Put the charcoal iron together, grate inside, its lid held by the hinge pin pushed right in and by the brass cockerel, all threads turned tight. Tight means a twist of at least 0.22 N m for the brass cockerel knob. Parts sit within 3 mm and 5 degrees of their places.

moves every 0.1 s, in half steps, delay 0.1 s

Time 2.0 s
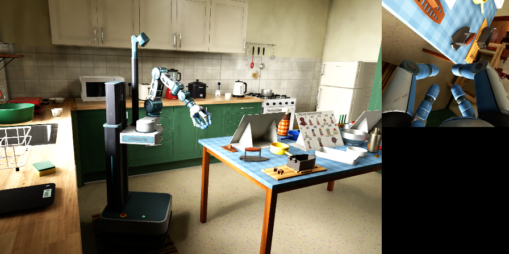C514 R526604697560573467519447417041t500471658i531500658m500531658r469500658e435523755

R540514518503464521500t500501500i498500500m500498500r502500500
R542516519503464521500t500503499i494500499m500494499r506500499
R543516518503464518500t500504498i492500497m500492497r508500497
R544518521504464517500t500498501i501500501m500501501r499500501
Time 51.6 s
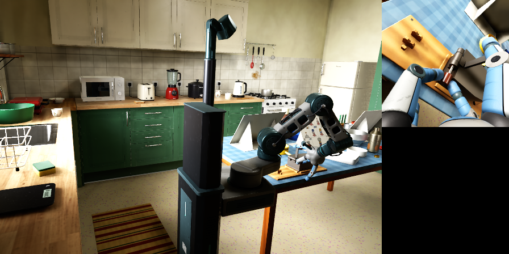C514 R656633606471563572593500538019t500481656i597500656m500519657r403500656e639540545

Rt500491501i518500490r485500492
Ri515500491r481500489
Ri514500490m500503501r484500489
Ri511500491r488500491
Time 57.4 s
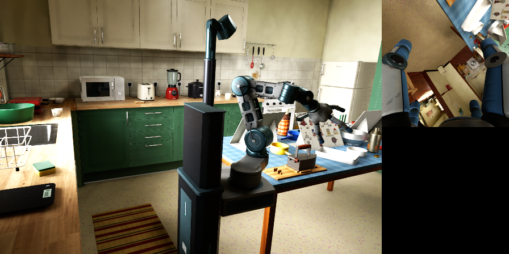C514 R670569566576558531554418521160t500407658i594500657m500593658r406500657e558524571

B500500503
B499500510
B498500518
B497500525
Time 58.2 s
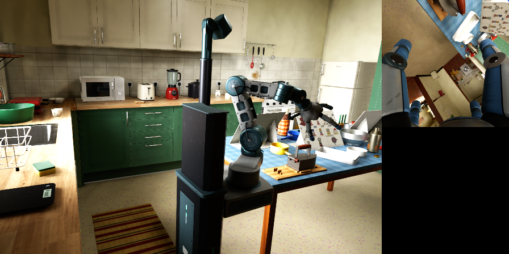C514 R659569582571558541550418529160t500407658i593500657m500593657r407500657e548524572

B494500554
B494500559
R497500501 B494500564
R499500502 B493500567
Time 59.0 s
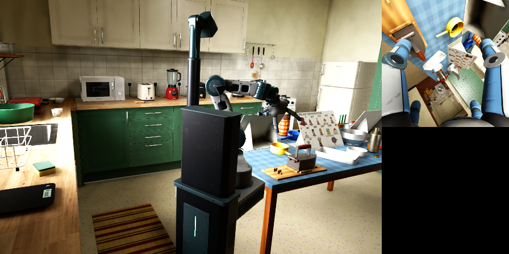C514 R618569620549558566535418546160t500407658i593500657m500593657r407500657e520524565

B492499581
B491499582
R500500500 B491499582
B492499583
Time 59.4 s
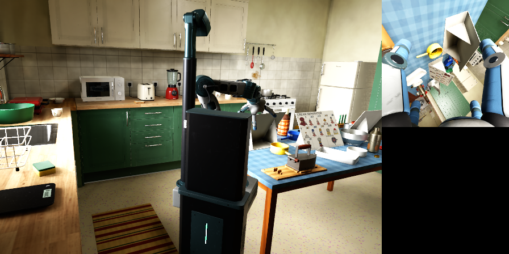C514 R586569633531558576522418553160t500407658i593500657m500593657r407500657e505524556

B492499582
B492499580
B492499578
B492499576
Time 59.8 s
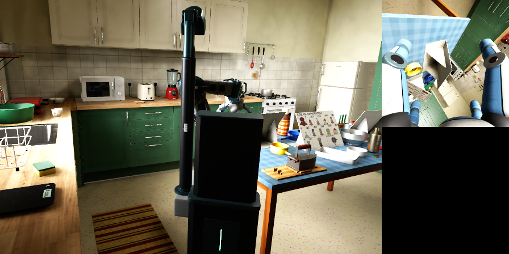C514 R552569638511558581508418557160t500407658i593500657m500593657r407500657e493524543

B492499572
B493499568
B493499565
R502500501 B494499561
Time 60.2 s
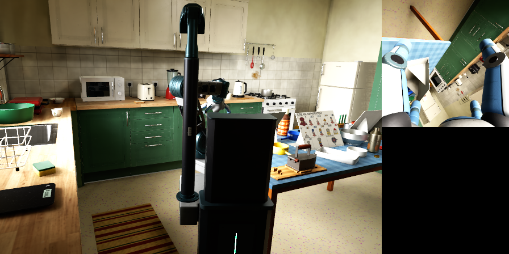C514 R522569635493558581495418558160t500407658i593500657m500593657r407500657e485524530

B494499555
B495499550
B496499544
R502500501 B496499539
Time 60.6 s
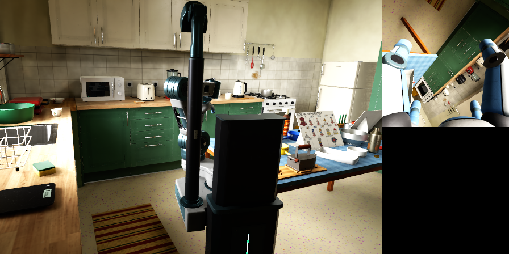C514 R502569629480558579486418556160t500407658i593500657m500593657r407500657e482524519

B497499533
B498499526
B498500519
B498500513
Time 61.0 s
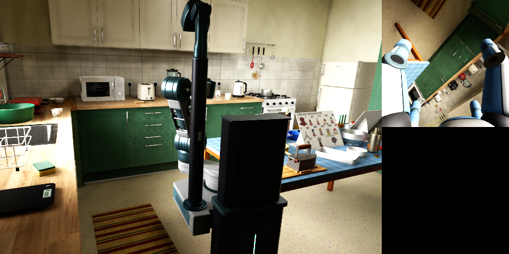C514 R491569625474558577481418555160t500407658i593500657m500593657r407500657e481524514

R503500499 B499500506
B502500502
B506500500
B510500500
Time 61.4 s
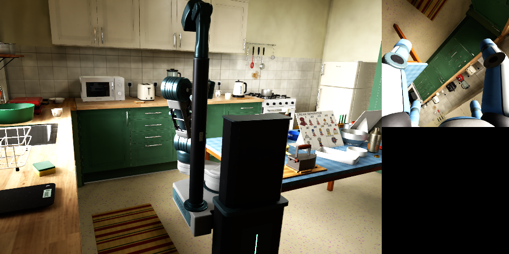C514 R490569625473558577481418554160t500407658i593500657m500593657r407500657e480524514

B514500501
B519500502
B524500502
B528500503
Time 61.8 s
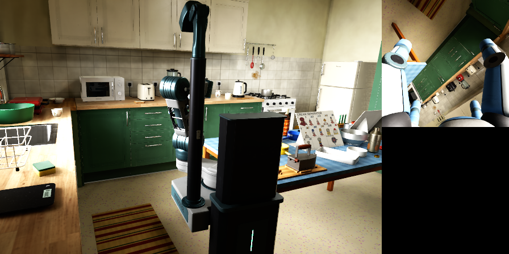C514 R488569633473558577481418554160t500407658i593500657m500593657r407500657e477524522

B532500503
B537500503
B541500503
B545500502
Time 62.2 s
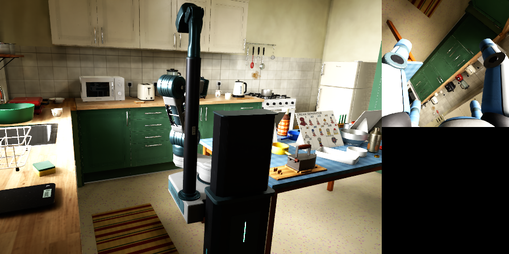C514 R483567645472557578481418554160t500407658i593500657m500593657r407500657e473524537

B548500502
B551500501
B554500502
B557500502
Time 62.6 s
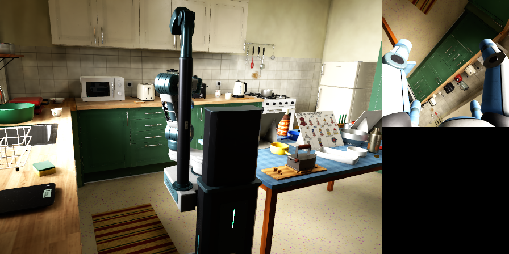C514 R474568668472558577481418554160t500407658i593500657m500593657r407500657e466524559

B560500502
B563500502
B565500502
B568500500
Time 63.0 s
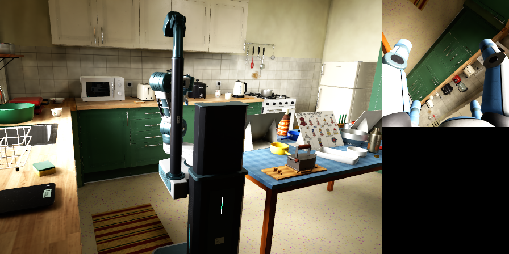C514 R464568695472558577481418554160t500407658i593500657m500593657r407500657e456524585

B569500501
B570500501
B571500501
B572501501
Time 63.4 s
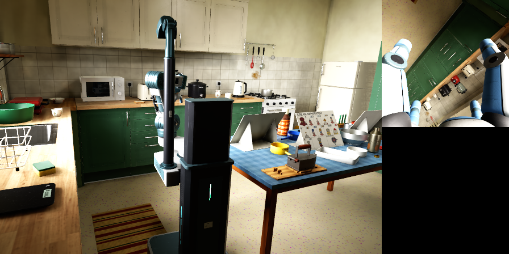C514 R454568724472558577481418554160t500407658i593500657m500593657r407500657e445524614

B572501502
B573500500
B574500497
B573500502
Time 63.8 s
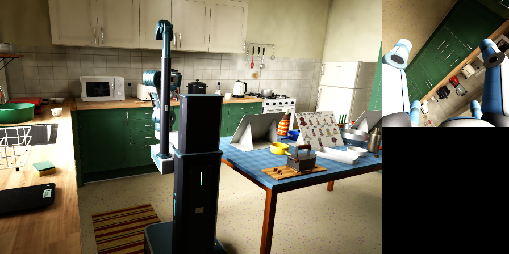C514 R442568755472557577481418554160t500407658i593500657m500593657r407500657e432525643

B572501502
B571500501
B569500500
B568500500
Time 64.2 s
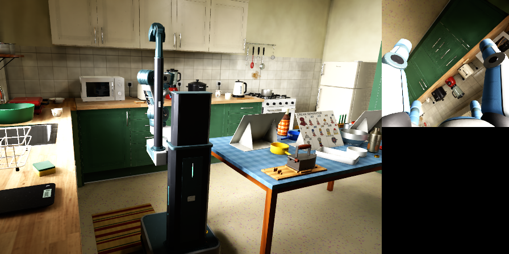C514 R431568785472558577480418554160t500407658i593500657m500593657r407500657e421525672

B566500501
B564500501
B562500501
B560500500
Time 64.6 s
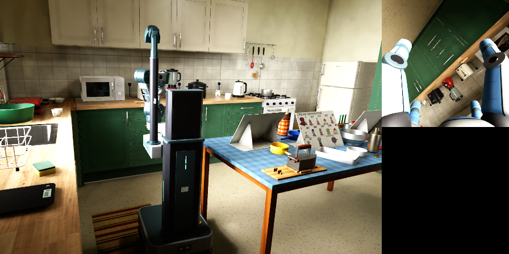C514 R421568813472558577480418554160t500407658i593500657m500593657r407500657e411525699

B557500500
B554500501
B550500501
B546500500
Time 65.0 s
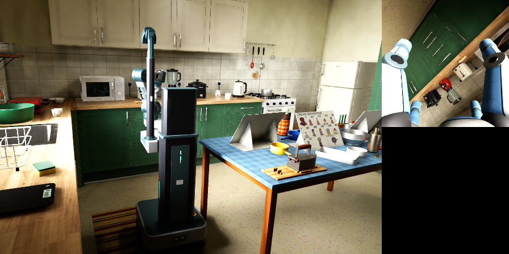C514 R412569836472558577480418554160t500407658i593500657m500593657r407500657e403525722

B543500500
B540500501
B535500501
B531500500
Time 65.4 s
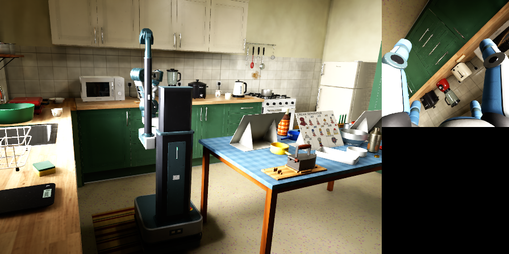C514 R405569852471558577480418554160t500407658i593500657m500593657r407500657e396525738

B527500500
B522500500
B518500500
B513500500
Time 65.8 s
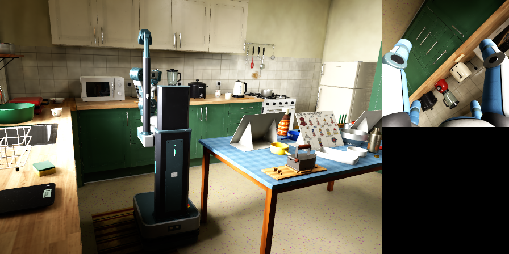C514 R402568862471558577480418554160t500407658i593500657m500593657r407500657e393525748

B509500500
hold
hold
R496502500
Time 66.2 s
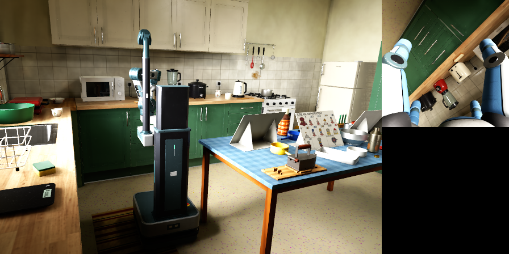C514 R401568864471558576480418554160t500407658i593500657m500593657r407500657e392525750

hold
hold
hold
hold
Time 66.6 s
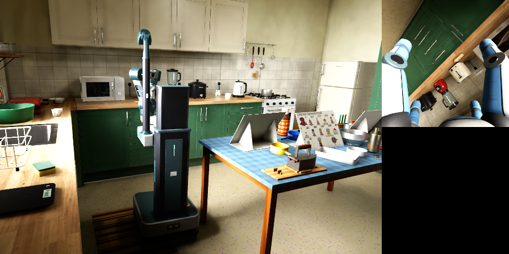C514 R401568864471558577480418554160t500407658i593500657m500593657r407500657e392525750

B502500498
B507500492
B513500484
B519500475
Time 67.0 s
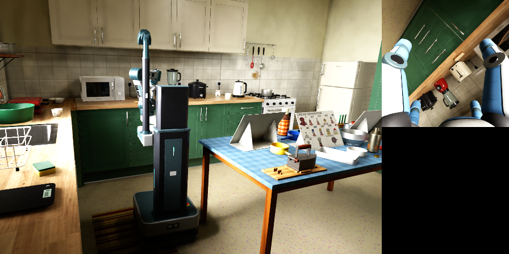C514 R403568868473558577481418554160t500407658i593500657m500593657r407500657e391525754

B525499468
R496504502 B530499462
R498504503 B536499457
B541498451
